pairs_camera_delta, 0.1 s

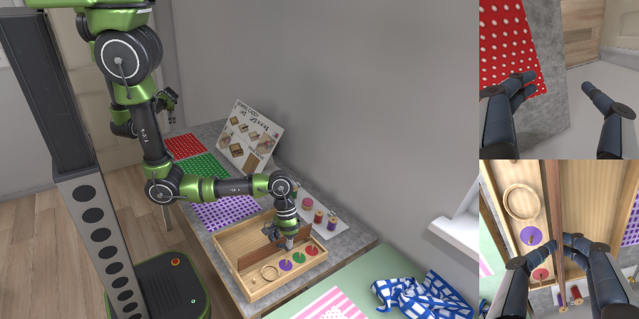R 127 277 918, -13 72 68, -51 -64 58, 0, tips 0 -10 144, 12 8 146, -12 7 146. L -408 -257 1641, -12 57 81, -27 -81 52, 69, tips 0 44 146, 12 -43 146, -12 -43 146. Base. Camera 837, 0 -83 -56

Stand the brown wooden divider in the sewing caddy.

R: position x=-1 y=+12 z=+8 rotation rx=-0.2 ry=-0.1 rz=-0.8 grip=-1 thumb thumb_x=+0 thumb_y=+19 thumb_z=-10 index index_x=+0 index_y=-15 index_z=-7 middle middle_x=+0 middle_y=-15 middle_z=-8 | L: grip=+1 thumb thumb_x=+0 thumb_y=+0 thumb_z=-1 index index_x=+0 index_y=+0 index_z=+0 middle middle_x=+0 middle_y=+0 middle_z=+0 | base forward=+0 left=+0 turn_left=+0.0
